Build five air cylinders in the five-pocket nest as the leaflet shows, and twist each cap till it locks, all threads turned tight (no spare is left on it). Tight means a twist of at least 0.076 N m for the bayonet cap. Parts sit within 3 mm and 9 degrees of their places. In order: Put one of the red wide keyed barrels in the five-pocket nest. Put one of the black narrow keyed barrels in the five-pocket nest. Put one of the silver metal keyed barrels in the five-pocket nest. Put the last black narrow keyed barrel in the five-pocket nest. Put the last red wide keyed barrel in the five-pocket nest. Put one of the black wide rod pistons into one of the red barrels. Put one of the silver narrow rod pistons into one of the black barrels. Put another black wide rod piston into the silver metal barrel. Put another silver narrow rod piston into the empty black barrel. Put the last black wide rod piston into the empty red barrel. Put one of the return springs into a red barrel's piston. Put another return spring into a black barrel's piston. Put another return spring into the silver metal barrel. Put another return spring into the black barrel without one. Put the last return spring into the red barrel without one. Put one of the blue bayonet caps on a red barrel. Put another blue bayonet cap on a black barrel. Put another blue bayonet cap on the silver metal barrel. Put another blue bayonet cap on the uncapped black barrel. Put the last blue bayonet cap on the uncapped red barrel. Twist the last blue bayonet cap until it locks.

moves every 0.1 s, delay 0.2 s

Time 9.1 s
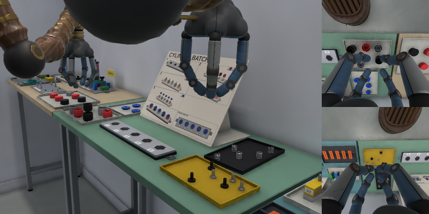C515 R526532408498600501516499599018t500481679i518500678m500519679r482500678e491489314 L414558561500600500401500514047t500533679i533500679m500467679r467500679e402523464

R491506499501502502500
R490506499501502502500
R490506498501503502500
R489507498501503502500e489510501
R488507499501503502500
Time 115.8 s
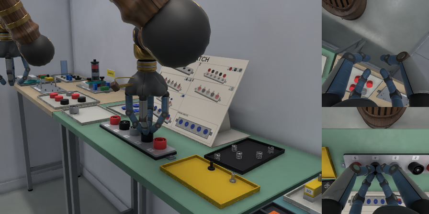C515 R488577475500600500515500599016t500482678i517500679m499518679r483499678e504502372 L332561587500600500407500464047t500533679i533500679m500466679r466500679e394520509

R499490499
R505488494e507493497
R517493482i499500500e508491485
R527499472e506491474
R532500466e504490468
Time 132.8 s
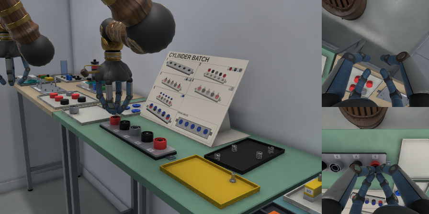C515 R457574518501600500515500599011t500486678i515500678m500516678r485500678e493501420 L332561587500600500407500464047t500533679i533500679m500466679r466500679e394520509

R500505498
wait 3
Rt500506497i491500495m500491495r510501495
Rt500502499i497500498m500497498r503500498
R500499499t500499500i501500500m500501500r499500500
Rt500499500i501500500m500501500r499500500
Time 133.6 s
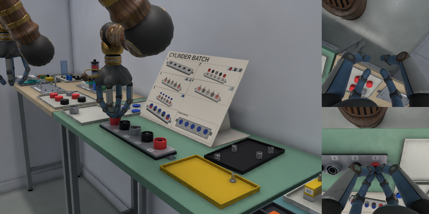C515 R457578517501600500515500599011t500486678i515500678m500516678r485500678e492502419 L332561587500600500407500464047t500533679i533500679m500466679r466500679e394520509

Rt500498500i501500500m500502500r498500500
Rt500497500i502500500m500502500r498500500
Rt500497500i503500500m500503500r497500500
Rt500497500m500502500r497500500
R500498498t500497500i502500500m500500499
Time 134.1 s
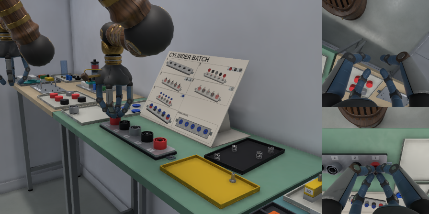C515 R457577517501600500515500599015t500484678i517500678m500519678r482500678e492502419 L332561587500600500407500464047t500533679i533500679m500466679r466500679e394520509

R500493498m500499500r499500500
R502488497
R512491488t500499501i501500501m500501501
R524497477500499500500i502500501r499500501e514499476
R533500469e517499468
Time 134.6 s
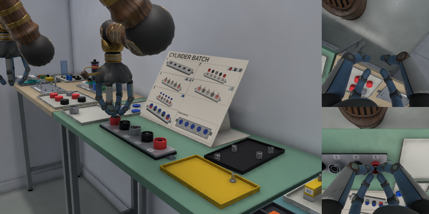C515 R458575517501600500515500599020t500480678i519500678m500520678r480500678e493501418 L332561587500600500407500464047t500533679i533500679m500466679r466500679e394520509

R538500466500499501500e517500464
R538500465500499501500e515499463
R538500466499499500500m500501501
R538500466499498500500
R537500466
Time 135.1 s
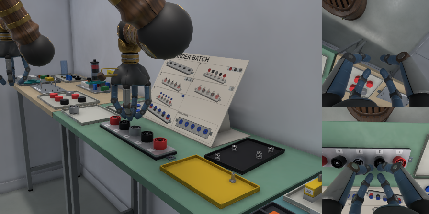C515 R476574501500600502513498599022t500479679i521500679m500520678r479500679e501502399 L332561587500600500407500464047t500533679i533500679m500466679r466500679e394520509

R538500465499499500500e512493466
R539500465499499500500e512490468
R539500465499499500500e510490468
R538500465499499500500
R538499466500499500500
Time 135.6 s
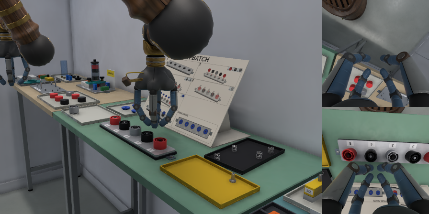C515 R497575483500600501510499599023t500479679i521500679m500521679r479500679e507499378 L332561587500600499407500464047t500533679i533500679m500466679r466500679e394520509

R537500466500498500500
R538500465e507488473
R538500466499499500500e506487475
R538500466e504488477
R536502467500499500500e503489478
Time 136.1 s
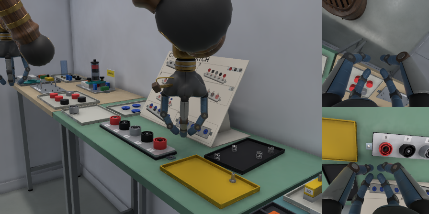C515 R519575464500600501507499600023t500479679i521500679m500521679r479500679e510494359 L332561587500600500407500464047t500533679i533500679m500466679r466500679e394520509

R532505471
R525508477500499500500
R515509486
R507509492499499499500
R501505497
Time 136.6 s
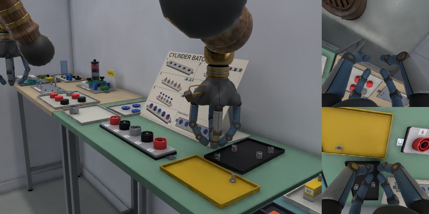C515 R537578448499600501505499600023t500479679i521500679m500521679r479500679e511489348 L332561587500600500407500464047t500533679i533500679m500466679r466500679e394520509

R500501499
hold
hold
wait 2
R499499500
R498499501
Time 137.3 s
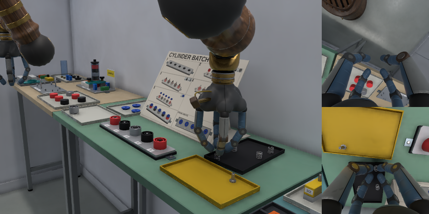C515 R540580446500600500505500600023t500479679i521500679m500521679r479500679e511490347 L332561587500600500407500464047t500533679i533500679m500466679r466500679e394520509

hold
hold
hold
R501501501
R501503502
R500506502
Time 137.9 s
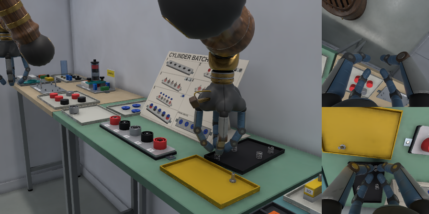C515 R539580446500600500505500600023t500479679i521500679m500521679r479500679e511490348 L332561587500600500407500464047t500533679i533500679m500466679r466500679e394520509

R500507501
R499506499
R499504499
R502502502
R504500504
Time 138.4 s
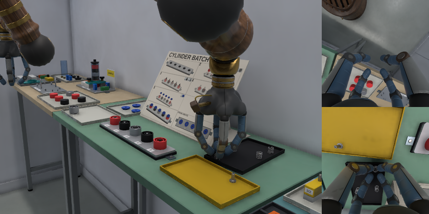C515 R540584447500600500504500600023t500479679i521500679m500521679r479500679e510491349 L332561587500600500407500464047t500533679i533500679m500466679r466500679e394520509

R504499504
R504499504
hold
hold
R497501497
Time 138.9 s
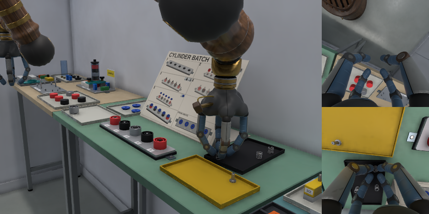C515 R542584449500600500505500600023t500479679i521500679m500521679r479500679e511491352 L332561587500600500407500464047t500533679i533500679m500466679r466500679e394520509

R495502495
hold
hold
hold
Rt500503500i497500500m500497500r503500500
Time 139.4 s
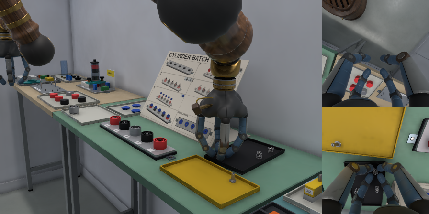C515 R541585448500600500505500600023t500479679i521500679m500521679r479500679e510491351 L332561587500600500407500464047t500533679i533500679m500466679r466500679e394520509

Rt500505500i495500500m500494500r505500500
Rt500505500i495500500r506500500
Rt500501500i498500499m500497499r502500499
Rt500504497i493500496m500493496r507500496
Rt500508495i488500493m500488493r511500493
Rt500510495i486500493m500486492r514500493
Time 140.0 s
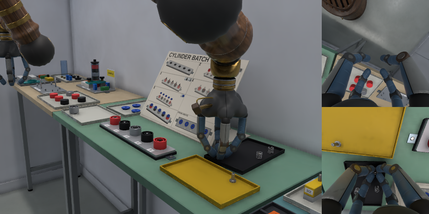C515 R541585448500600500505500600014t500483679i517500679m500517680r483500679e510491351 L332561587500600500407500464047t500533679i533500679m500466679r466500679e394520509

R499493499i487500493
R498485500
R494475503501501500500e506491498
R486470509501501499500
R475474517501501498500
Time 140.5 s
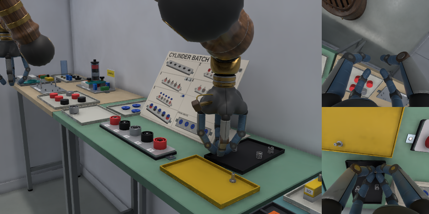C515 R541582448500600500505500600011t500485678i515500678m500515678r485500678e511490350 L332561587500600500407500464047t500533679i533500679m500466679r466500679e394520509

R465482525502501497500
R459491529502501497500
R458497530502501498500e497512522
R458500530502502498500e496512524
R458500529502502497500e494513525
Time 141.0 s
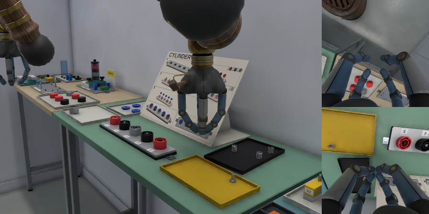C515 R526570459504600503507496600011t500485678i515500678m500515678r485500678e511491353 L332561587500600500407500464047t500533679i533500679m500466679r466500679e394520509

R457500529503501497500e493513527
R458499529503501498500
R458499529503501498500
R458500530503501497500
R458500530502501497500
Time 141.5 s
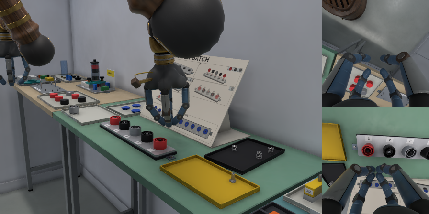C515 R503570476509599507509492599011t500485678i515500678m500515678r485500678e508498367 L332561587500600500407500464047t500533679i533500679m500466679r466500679e394520509

R458499529502502497500e489509536
R459500529503502497500e488508535
R460501528503501497500e485509534
R465503524503501498500e485509529
R471505518503501498500e487507523
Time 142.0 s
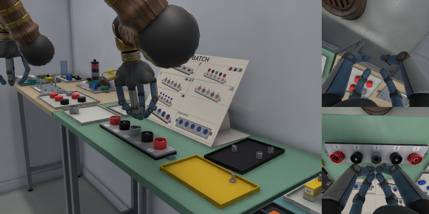C515 R480571493515598511512487598011t500485678i515500678m500515678r485500678e501505386 L332561587500600500407500464047t500533679i533500679m500466679r466500679e394520509

R482506511503501498500
R490507505503501498500
R496505501
hold
R500499499
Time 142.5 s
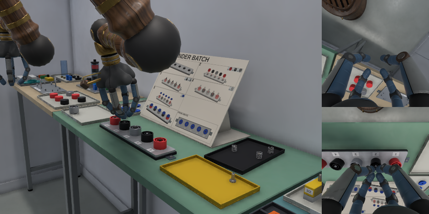C515 R467574503519597514514483598011t500485678i515500678m500515678r485500678e494508397 L332561587500600500407500464047t500533679i533500679m500466679r466500679e394520509

hold
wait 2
R500499498
R501499498
R501499498
hold
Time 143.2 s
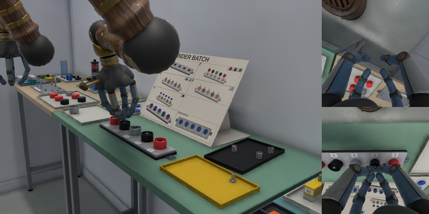C515 R467574503519597515514482597011t500485678i515500678m500515678r485500678e494509396 L332561587500600500407500464047t500533679i533500679m500466679r466500679e394520509

hold
R500503498
R499507498499500500500
R499505498
R499502498
R498501497
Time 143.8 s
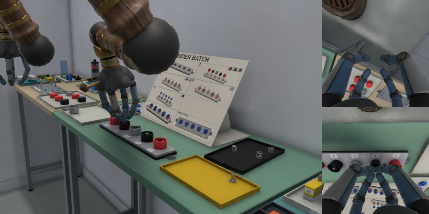C515 R467576503519597514514483598011t500485678i515500678m500515678r485500678e494509396 L332561587500600500407500464047t500533679i533500679m500466679r466500679e394520509

R498500497500500501500
R501500499496500505500
R504501501492500510500t500509495i487499493m501487493r512501493
R504501503491500513500
R504500503492500512500
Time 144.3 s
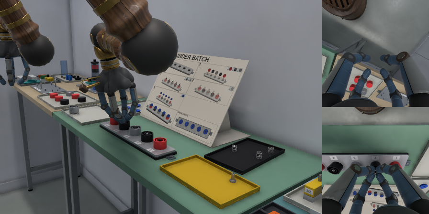C515 R467577502516598512514486598011t500485678i515500678m500515678r485500678e493509397 L332561587500600500407500464047t500533679i533500679m500466679r466500679e394520509

R502499501495500507500
hold
R500499498
hold
Rt500507496i490500495m500490495r509500495
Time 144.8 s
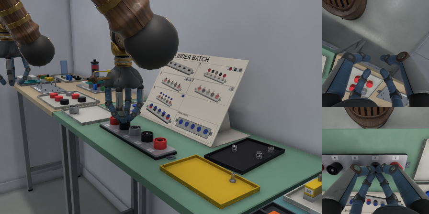C515 R468577503500600499515501599010t500485678i515500678m500516678r485500678e493507402 L332561587500600500407500464047t500533679i533500679m500466679r466500679e394520509

Rt500502498i497500498m500497498r503500498
R500499499t500499500i501500500m500501500r499500500
Rt500499500i501500500m500501500r499500500
Rt500498500i502500500m500502500r498500500
Rt500498500i502500500m500502500r498500500
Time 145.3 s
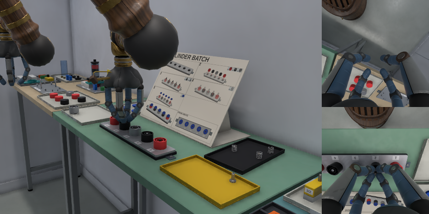C515 R468577503500600500515500599013t500484678i517500678m500517679r484500678e494507402 L332561587500600500407500464047t500533679i533500679m500466679r466500679e394520509

Rt500497500i503500500m500503500r497500500
Ri502500500
R499498499t500498500r497500500
R500493499i501500500e504496502
R502488497t500499500e507494500
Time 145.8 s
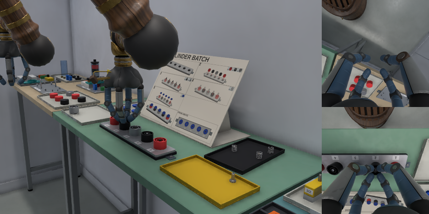C515 R468577503500600500515500599019t500481678i520500678m500520679r481500678e494507402 L332561587500600500407500464047t500533679i533500679m500466679r466500679e394520509

R514491487t500499501m500501500r499500501
R527497476500499501500
R537499468
R541500465500499500500e513495464
R542500465500499500500e514492465
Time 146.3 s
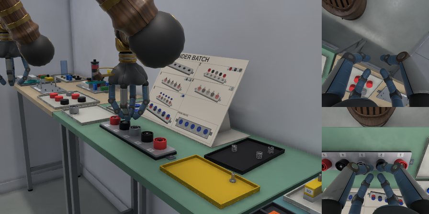C515 R474574498500600500515500599022t500479679i521500678m500521679r479500679e497506396 L332561587500600499407500464047t500533679i533500679m500466679r466500679e394520509

R542500465499499500500e512492466
R541500465499499500500e510492467
R541500465499499500500e509491467
R542500464500499500500e508490468
R542501464500499500500
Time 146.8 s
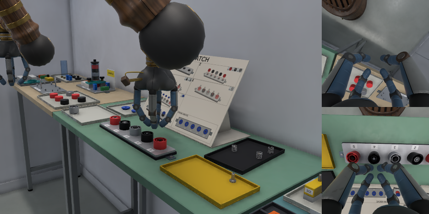C515 R497574479500600501512500599023t500479679i521500678m500521679r479500679e503503375 L332561587500600499407500464047t500533679i533500679m500466679r466500679e394520509

R542500465499499500500
R542500465499498500500
R542500465
R541500465500499500500e506486476
R542499465e507485478
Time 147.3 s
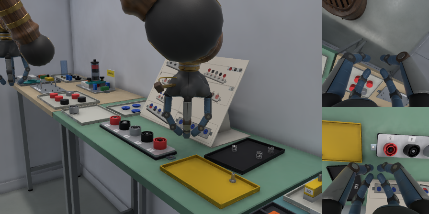C515 R521575460500600500510500600023t500479679i521500678m500521679r479500679e506498357 L332561587500600500407500464047t500533679i533500679m500466679r466500679e394520509

R543499467500499500500e505487482
R545500473500499500500e507487491
R548500482500499499500e511486501
R549500498500499499500e517486518
R547501514500499500500
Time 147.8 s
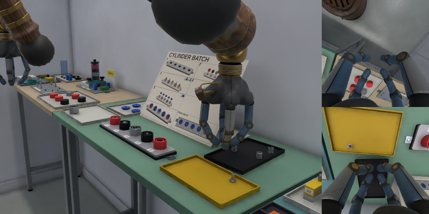C515 R546575442499600501508499600023t500479679i521500678m500521679r479500679e509490345 L332561587500600500407500464047t500533679i533500679m500466679r466500679e394520509

R538504520500499499500
R528507520500499498500
R516509513500499499500
R506509506
R501506501
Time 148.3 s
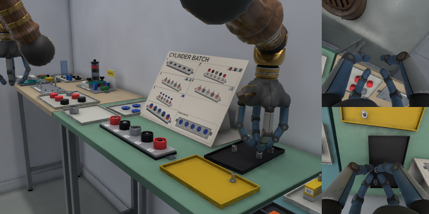C515 R569578448499600500505500600023t500479679i521500678m500521679r479500679e517485360 L332561587500600500407500464047t500533679i533500679m500466679r466500679e394520509

hold
hold
R499499500500499499500
hold
R498500500
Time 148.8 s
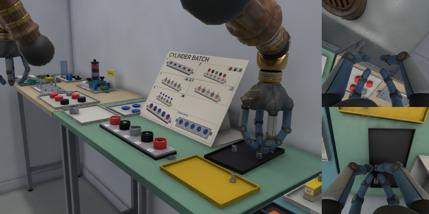C515 R571580449499600500505500600023t500479679i521500678m500521679r479500679e517485363 L332561587500600500407500464047t500533679i533500679m500466679r466500679e394520509

R497502501
R497504501
R497506500500500499500
R498508500
R499507500
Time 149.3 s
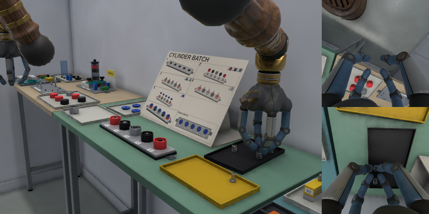C515 R571582450500600500504500600023t500479679i521500678m500521679r479500679e517486364 L332561587500600500407500464047t500533679i533500679m500466679r466500679e394520509

R499505499
R499502499
hold
hold
hold
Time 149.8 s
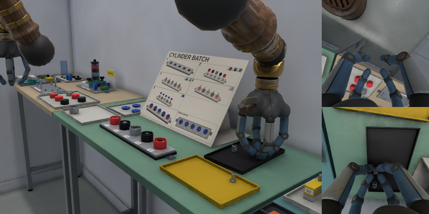C515 R570585450500600500504500600022t500479679i521500678m500521679r479500679e516487364 L332561587500600500407500464047t500533679i533500679m500466679r466500679e394520509

hold
R499499500
Rt500499500
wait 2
Rt500505500i496500501m500495500r506500500
hold
Rt500505500i495500500m500495500r506500499
Rt500502499i497500498m500497499r504500498
Rt500505497i492500496m500493496r508500496
Rt500508495i487500493m500488493r513500493
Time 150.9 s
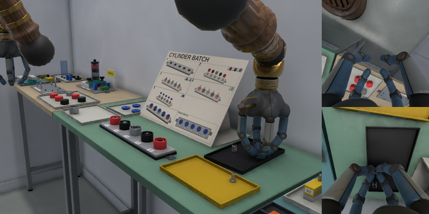C515 R570585450500600500504500600014t500483679i517500680m500517679r484500679e516487365 L332561587500600500407500464047t500533679i533500679m500466679r466500679e394520509

Rt500509495i485500492m500486492r515500492
hold
R499496499e503496502
R499489499e505494500
R497479497e504493494
